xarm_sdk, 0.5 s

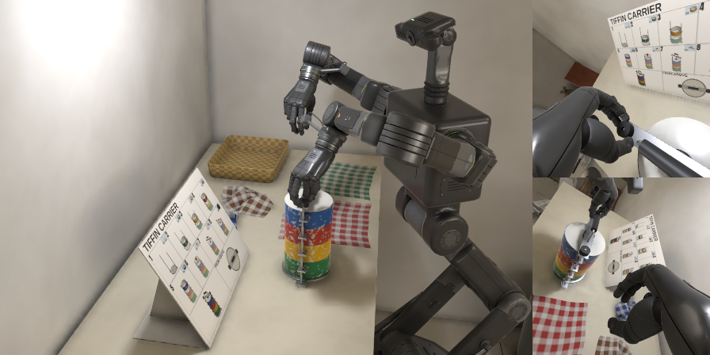R 316 -194 337, 0 1 -100, 71 71 1, 30, tips 15 24 124, 24 70 126, 7 70 126, -10 40 66, -22 39 60. L 401 109 265, 0 0 -100, -87 -48 0, 22, tips 15 -29 124, 24 -67 125, 7 -67 126, -10 -40 66, -21 -39 60. Base. Camera 793 1328 954, -21 -87 -44, -97 23 0
right.set_servo_cartesian([315.6, -193.6, 336.6, 179.6, -0.3, 134.9])
right.set_gripper_position(269)
right.move_thumb(14.8, 24.4, 124.2)
right.move_index(24.0, 69.6, 125.7)
right.move_middle(6.9, 69.8, 125.6)
right.move_ring(-9.9, 40.0, 65.9)
right.move_little(-21.7, 38.6, 59.7)
left.set_servo_cartesian([400.6, 108.8, 265.0, -179.9, 0.0, -61.0])
left.set_gripper_position(198)
left.move_thumb(14.9, -29.1, 124.2)
left.move_index(24.1, -66.5, 125.4)
left.move_middle(6.7, -66.5, 125.5)
left.move_ring(-9.9, -40.0, 66.2)
left.move_little(-21.1, -39.4, 59.5)
base.move(0.0, 0.0, 0.0)

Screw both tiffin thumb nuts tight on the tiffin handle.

right.set_servo_cartesian([315.6, -193.7, 336.6, 179.6, -0.3, 134.9])
right.move_thumb(14.9, 24.7, 124.2)
right.move_middle(6.9, 69.9, 125.6)
right.move_ring(-9.9, 39.9, 65.9)
right.move_little(-21.4, 38.6, 59.7)
left.set_servo_cartesian([400.0, 108.3, 264.9, -179.9, 0.1, -61.1])
left.set_gripper_position(41)
left.move_thumb(15.9, -36.7, 122.4)
left.move_index(23.2, -61.9, 124.5)
left.move_middle(5.7, -64.8, 124.3)
left.move_ring(-9.9, -40.5, 63.7)
left.move_little(-21.1, -39.4, 57.5)
